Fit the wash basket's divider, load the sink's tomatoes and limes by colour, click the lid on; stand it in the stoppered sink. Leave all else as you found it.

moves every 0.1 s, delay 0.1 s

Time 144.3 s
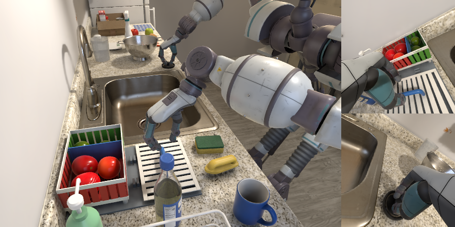C533 R495630603500600500401500512014t522540653i530573654m506575655e609515641 L494609387500600500588500548036t521470654i530414654m506414655e606562324

R500494500
R499488498e505495498
R498483492500499500500
R496481484500498500500
R493485471500497500500t502519494i499489496m501493497
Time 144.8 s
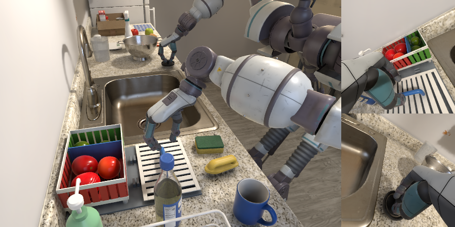C533 R494625601500600500401500511014t522540653i530573654m506575655e610513640 L494609387500600500588500548036t521470654i530414654m506414655e606562324

R490492458500496500500t502521493i499488495m501492496
R487497450500496500500t502523492i499486495m501491496
R486500447499495500500
R487503447499495500500e463531508
R488507448500495500500
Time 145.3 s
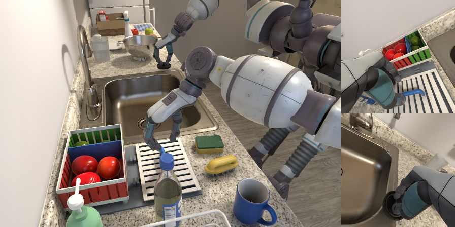C533 R487622574500600500400500503013t522541653i530573654m506575654e594523643 L494609387500600500588500548036t521470654i530414654m506414655e606562324

R488512448500495500500
R488516449499495500500
R487517450499495501500
R488518450500495501500
R488519450500495500500
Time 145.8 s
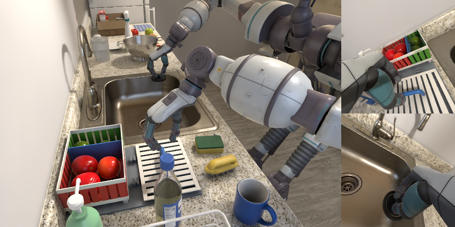C533 R481630547500600500400500493013t522541653i530573654m506575654e569547642 L494609387500600500588500548036t521470654i530414654m506414655e606562324

R488519450500495500500
R489519450500495500500
R489519450500495500500
R488519450500495500500
R489519451499495501500e466550468
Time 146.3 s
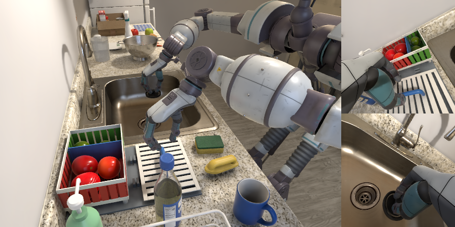C533 R474640520501600500401501484013t522541653i530573654m506575654e546581630 L494609387500600500588500548036t521470654i530414654m506414655e606562324

R489520454500495501500
R491520459500496501500
R494524472500497500500
R497527486
R500523496
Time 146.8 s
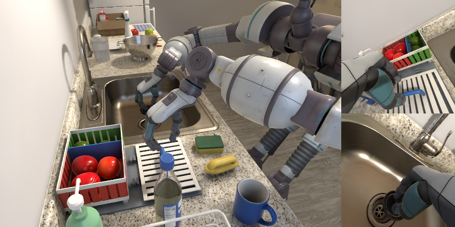C533 R469652502501600501403501477013t522541653i530573654m506575654e535600617 L494609387500600500588500548036t521470654i530414654m506414655e606562324

R501517500
Rt502520494i500488496m500492497
R500503500t501516495i500491497m500494497
hold
R500500500
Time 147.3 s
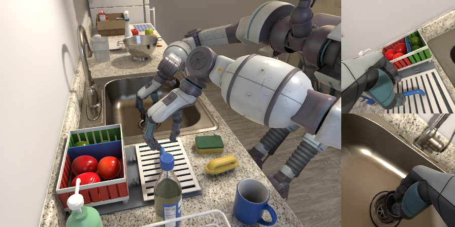C533 R470657502500600500403500477013t521541653i530573655m506576654e536601617 L494609387500600500588500548036t521470654i530414654m506414655e606562324

R500500500t502516495
R501505499
R501512498
R501518498
R501521498
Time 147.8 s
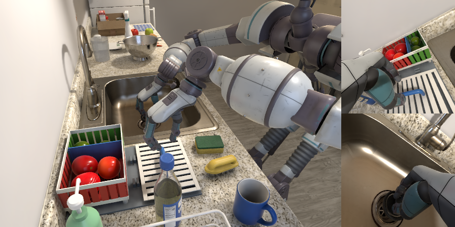C533 R470660501500600500403500477013t521541653i530573655m506576654e536602616 L494609387500600500588500548036t521470654i530414654m506414655e606562324

R500519498
R500514498
R500511499
R501511500
R501510501
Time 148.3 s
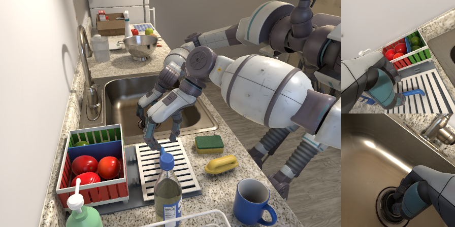C533 R470668501500600500403500477013t521540653i530572654m506575654e537606615 L495609387500600500588500548036t521470654i530414654m506414655e606562324

R500513500500500500500t502519494i499490496m501493497
R500511500t503521494i499488496m501492498
R500508501t502517495i499491497m500494498
Rt501506499i500497500m500498500
Rt500500499i500501500m500501500
Rt500499500
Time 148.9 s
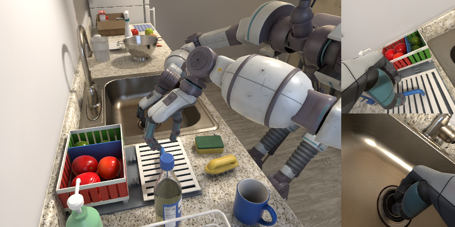C533 R470671500499600500403499477014t521539653i530572655m506575654e537607615 L495609387500600500588500548036t521470654i530414654m506414655e606562324

Ri500501500m500501500
Rt500499500i500501500m500501500
Rt500497500i500503500m500503500
Rt500493500i500510500m500507500
Ri500511500m500507500
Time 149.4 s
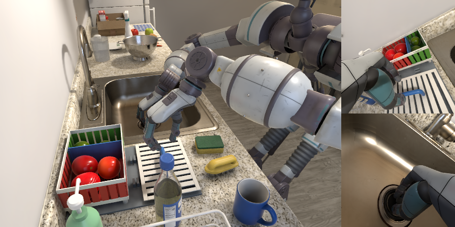C533 R470672501500600500403500477020t521537653i530575654m506578654e537608615 L494609387500600500588500548036t521470654i530414654m506414655e606562324

Rt500496500i500508500
Ri500502500
hold
hold
hold
R500504500
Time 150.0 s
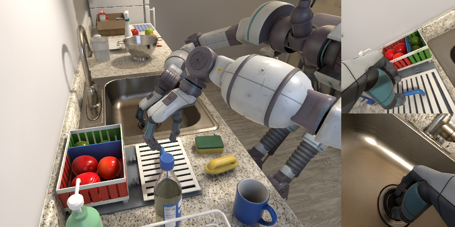C533 R470672501500600500403500477032t521532653i530584655m506584654e537608615 L494609387500600500588500548036t521470654i530414654m506414655e606562324

R500508500
R500510500
R501513500m500500501
R501513500i500502501m500501501
hold
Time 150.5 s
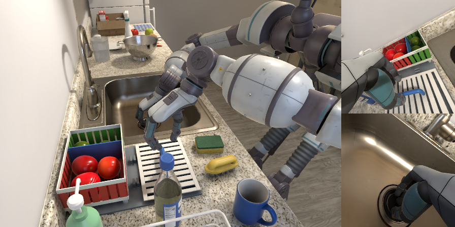C533 R469672501499600499403498478031t521531653i530582654m506583654e538608615 L495609387500600500588500548036t521470654i530414654m506414655e606562324

Ri500503501
Rm500502501
Rm500502502
Ri500504501
hold
R501507500t501501500i500505501m500503502
R501500500t501501501
R500484501
R499468504t500498500i501504501m501504501
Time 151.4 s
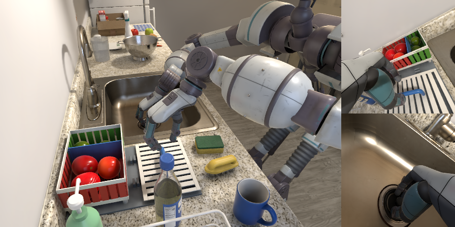C533 R470670501499600500403500477034t522532654i530587655m506586656e537607615 L494609387500600500588500548036t521470654i530414654m506414655e606562324

R498460515500499500500t500494500i500504500m500505500
R498461526500498499500t500491500i500506500m500507499
R496463536500497499500t500489500i500508499m500509499
R495467542499496500500t500488500i500510500m500510499
R494469545499496500500t500488500i500511500m500511500
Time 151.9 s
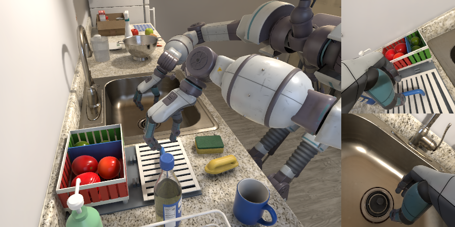C533 R469652513500600500403500474052t522522654i530595655m506595655e541593624 L494609387500600500588500548036t521470654i530414654m506414655e606562324

R495469545500497499500t500488500i500511500m500511500
R495468544500497499500t500491500i500508500m500509500
R495469544500496500500
R494469544500496500500
R495469544500497500500
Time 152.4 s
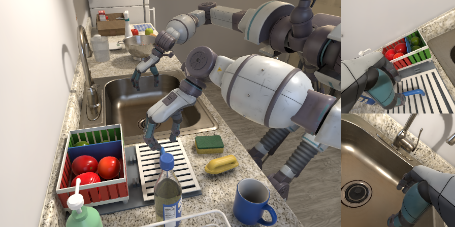C533 R466633539499600500406500467080t521508654i530608655m506608655e559561639 L494609387500600500588500548036t521470654i530414654m506414655e606562324

R495469544500497499500
R495469544500497499500e530464509
R495471540500497500500e527470506
R495475536500497500500e522477504
R497483526
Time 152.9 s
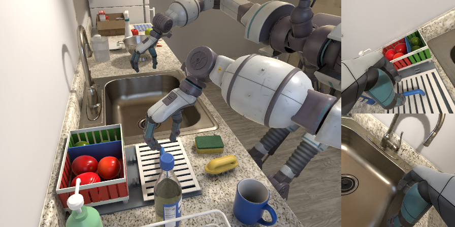C533 R464618561500600500408500461080t521508654i530608655m506608655e574542643 L495609387500600500588500548036t521470654i530414654m506414655e606562324

R498489516500499500500
R499497507
hold
R500500499
hold
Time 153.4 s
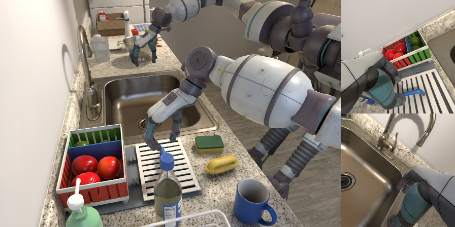C533 R463615566500600500408500461080t521508654i530608655m506608655e577540644 L494609387500600500588500548036t521470654i530414654m506414655e606562324

hold
hold
L500506500
L499513500
L499523499e499507501
L499529499
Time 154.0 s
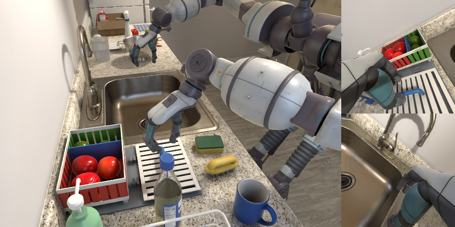C533 R463615566500600500408500461080t521508654i530608655m506608655e577540644 L494613387500600500588500548036t521470654i530414654m506414655e606564324

L499527499500500500500
L500523500
L500519500
L500518500
L500516500
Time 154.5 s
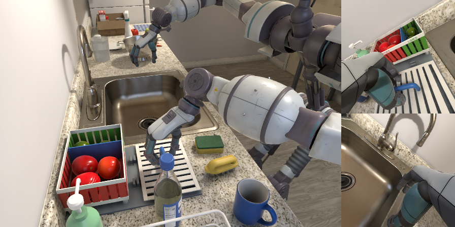C533 R463615566500600500408500461080t521508654i530608655m506608655e576540644 L494625387500600500588500548036t521470654i530414654m506414655e606569324

L500513500e500502500
L500507500e500500500
hold
hold
Lt500497500i500501501m500502500
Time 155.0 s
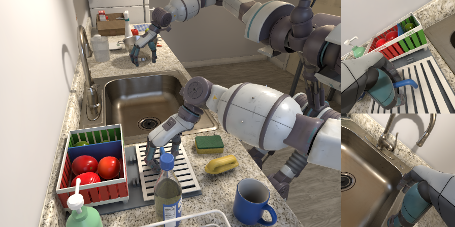C533 R463615566500600500408500461080t521508654i530608655m506608655e576540644 L494630386500600500588500548036t521470654i530414654m506414655e606571324

Lt500494500i500504500m500505500
Lt500494500i500505500m500505500
Lt500494500i500506500m500505500
Lt500495500i500505500m500505500
Lt500495500i500505500m500505500
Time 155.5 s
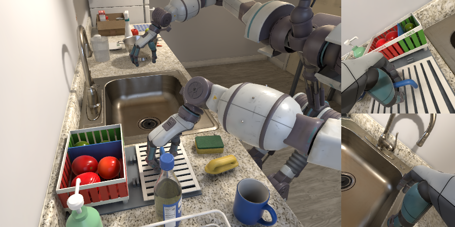C533 R463615566500600500408500461080t521508654i530608655m506608655e576540644 L494630386500600500588500548022t522463654i530420655m506420655e606571324

Lt500495500i500506500m500506500
Lt500495500i500506500m500506500
Lt500495500i500506500m500506500
Lt500495500i500506500m500506500
Lt500495500i500506500m500506500
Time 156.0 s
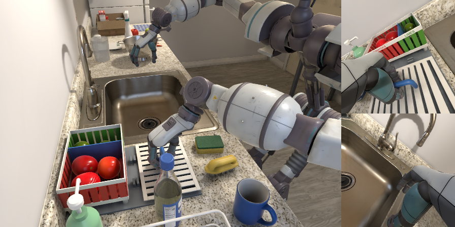C533 R463615566500600500408500461080t521508654i530608655m506608655e576540644 L494630386500600500588500548006t522455654i530428655m506429655e606571324

Lt500494500i500506500m500506500
Lt499494500i500506500
Lt500491497i500507498m500503499
L500501500t502480491i500513493m500506496
Lt504468484i499522489m501509494
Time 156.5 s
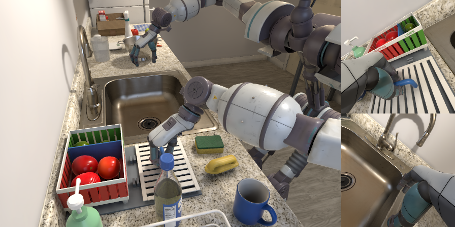C533 R463615566500600500408500461080t521508654i530608655m506608655e576540644 L494630386500600500588500548000t521449653i530435655m506436654e606571324

Lt505467483i499522488m501509494
L500498500m501508496
L500493500t505470485
L500486500m500507497
L500476500
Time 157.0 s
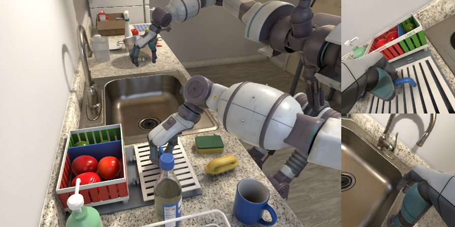C533 R463615566500600500408500461080t521508654i530608655m506608655e576540644 L494628386500600500588500548000t520446651i529435654m507438652e606570324

L500468500e499484500
L499464500e497481501
L498464500e497482501
L497469500
L497473500
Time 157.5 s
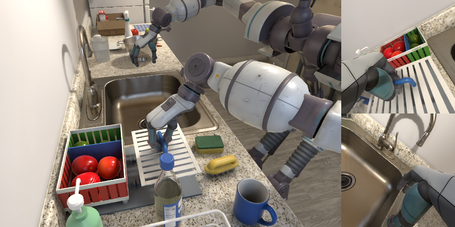C533 R463615566500600500408500461080t521508654i530608655m506608655e577540644 L493610386500600500588500548000t520446651i529435654m506438652e606562325

L497480500
L495483499m500507496
L487482497
L477479495e485487508
L463484492
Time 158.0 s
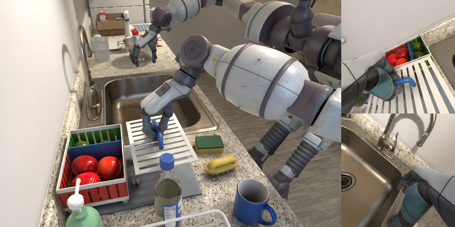C533 R463614566500600500408500461080t521508654i530608655m506608655e577540644 L487599385500600500588500548000t520445651i529435654m506438652e601557327

L452492490499500500500
L447500488e468500518
L445500488e466499521
L446500488e467500522
L449500489e468500523
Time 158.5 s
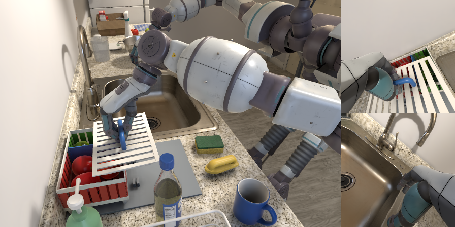C533 R463615566500600500408500461080t521508654i530608655m506608655e576540644 L460597379501600500588499548000t520445651i529435654m506438652e584556337

L457501491e473500521
L466500493e479501517
L478502495e487502511
L488505497e493503506
L495507498
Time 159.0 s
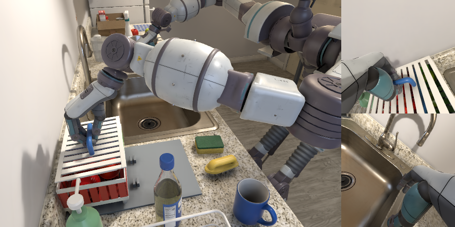C533 R463615566500600500408500461080t521508654i530608655m506608655e577540644 L444598376501600500588499548000t520445651i529435654m506438652e573556346

L499511500
L500508500
hold
hold
hold
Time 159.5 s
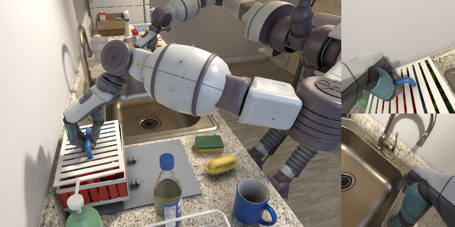C533 R463615566500600500408500461080t521508654i530608655m506608655e576540644 L443601376500600499588500548000t520445651i529435654m506438652e573558346

L501502501501501502500
L502504503502502503500
L502505503503502503500
L501504502503502503500
L501504501
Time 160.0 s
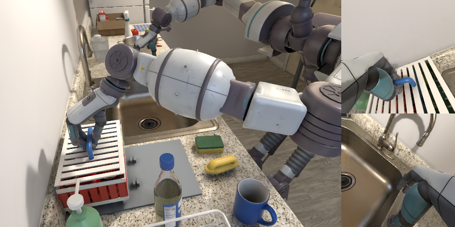C533 R463615566500600500408500461080t521508654i530608655m506608655e576540644 L444603377496600503589502545000t520445651i529435654m506438652e576561343

L500504501
hold
L500502500
L502501499
L503500498
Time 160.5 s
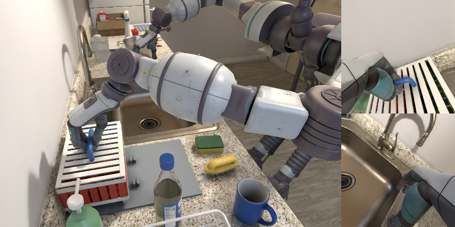C533 R463615566500600500408500461080t521508654i530608655m506608655e576540644 L444605377495600503589503545000t520445651i529435654m506438652e577562343

L503499497
L503500498499501499500
L503501499
hold
L500502500i500523489
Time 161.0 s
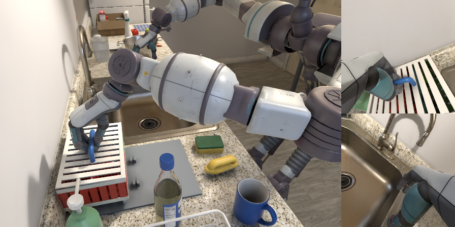C533 R463615566500600500408500461080t521508654i530608655m506608655e576540644 L445604376496600503590502544000t520445651i529434654m506438652e577562342

L499502501
L499501501
Lm501507496
hold
hold
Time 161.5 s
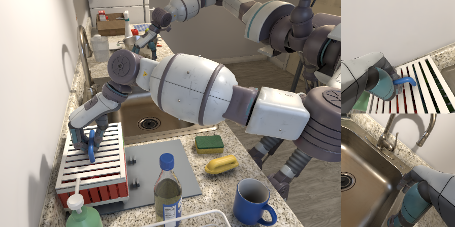C533 R463615566500600500408500461080t521508654i530608655m506608655e576540644 L445605377496600503590502544000t520445651i530435654m506438652e577562342

L501499500
L501498500
L502498499
L503499498
L504500497
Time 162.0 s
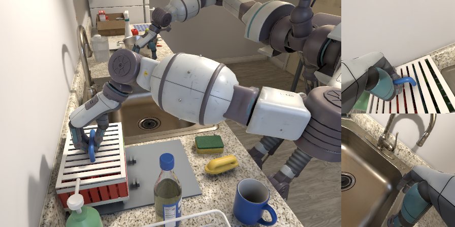C533 R463615566500600500408500461080t521508654i530608655m506608655e576540644 L445604376496600503590502544000t520445651i530435654m506438652e578562342

L504500498
L504501498
hold
L502502499
L500503500
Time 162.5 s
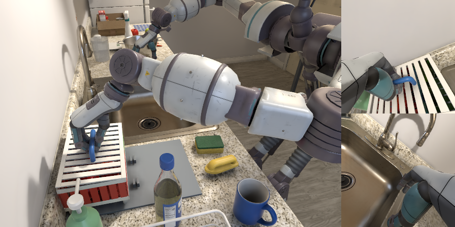C533 R463615566500600500408500461080t521508654i530608655m506608655e576540644 L446604376496600503590502544000t520445651i530434654m506438652e578562341

Le500497500
hold
hold
hold
hold
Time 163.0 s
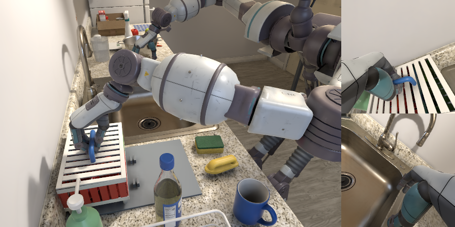C533 R463615566500600500408500461080t521508654i530608655m506608655e576540644 L445605376496600503590502544000t520445651i530434654m506438652e578561342

hold
hold
hold
hold
hold
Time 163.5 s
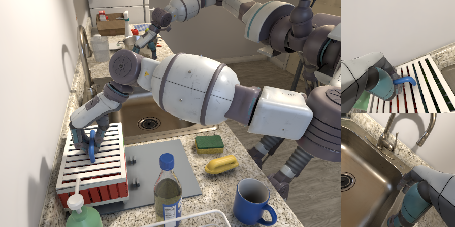C533 R463615566500600500408500461080t521508654i530608655m506608655e576540644 L445605376496600503590502544000t520445651i530434654m506438652e578561342

hold
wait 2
L501501500
L500502500
hold
L500502500
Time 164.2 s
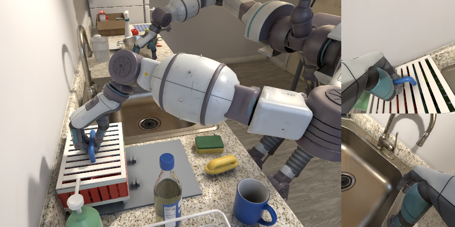C533 R463615566500600500408500461080t521508654i530608655m506608655e576540644 L445605376496600503590502544000t520445651i530435654m506438652e578561342

hold
L500502500
hold
hold
L500501499
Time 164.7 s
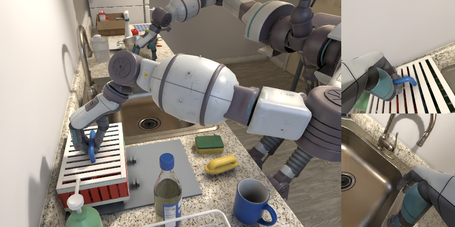C533 R463615566500600500408500461080t521508654i530608655m506608655e576540644 L445605376496600503590502544000t520445651i530435654m506438652e577561342

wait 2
L500503500
L500505500
L500508500
L500511500
L500514499
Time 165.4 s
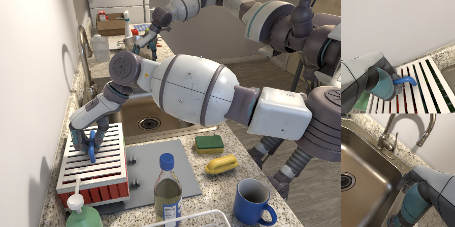C533 R463614566499600500408500461080t521508654i530608655m506608655e576540644 L445606376496600503590503544000t520445651i530435654m506438652e577562342

L500516499
L500517499
hold
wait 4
L500513499
L500508499
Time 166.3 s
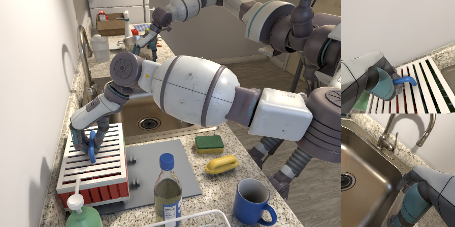C533 R464614566499600500408499461080t521508654i530608655m506608655e576540644 L445606376495600503590503544000t520445651i530435654m506438652e578562342

L500502500
L500496500
L500490500
L500484500
L501481500e499489501
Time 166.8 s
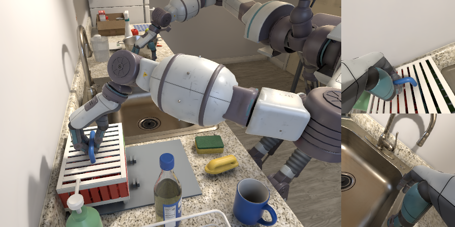C533 R463615565500600500408500461080t521508654i530608655m506608655e576540644 L445604376497600503590502544000t520445651i530434654m506438652e577561342

L501479501e499487501
L501481501
L501482501
L500486500
hold
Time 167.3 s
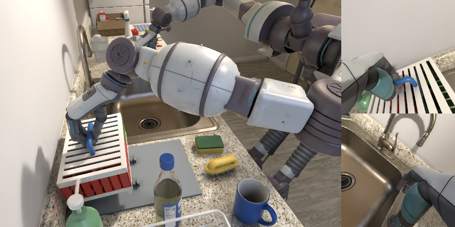C533 R463615565500600500408500461080t521508654i530608655m506608655e577540644 L445597376496600503590502544000t520445651i530434654m506438652e577557342

hold
hold
hold
hold
L502495501
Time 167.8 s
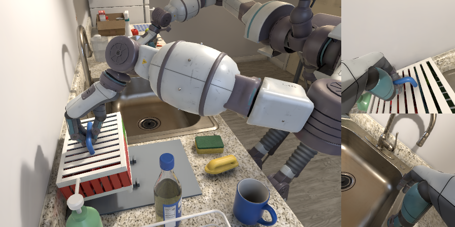C533 R463615565500600500408500461080t521508654i530608655m506608655e577540644 L445597376496600503590502544000t520445651i530434654m506438652e577557342

L502495502
hold
hold
hold
hold
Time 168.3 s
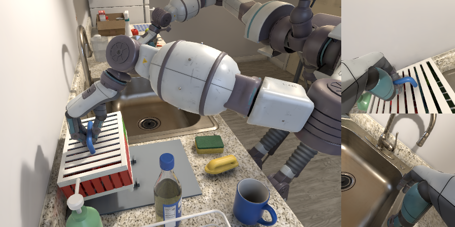C533 R463615565500600500408500461080t521508654i530608655m506608655e577540644 L445597376496600503590502544000t520445651i530434654m506438652e577557342

hold
hold
hold
hold
hold
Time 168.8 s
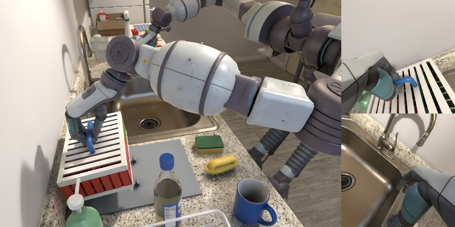C533 R463615565500600500408500461080t521508654i530608655m506608655e577540644 L445597376496600503590502544000t520445651i530434654m506438652e577557342

hold
L502489501
L502483504
L504481514
L506484526
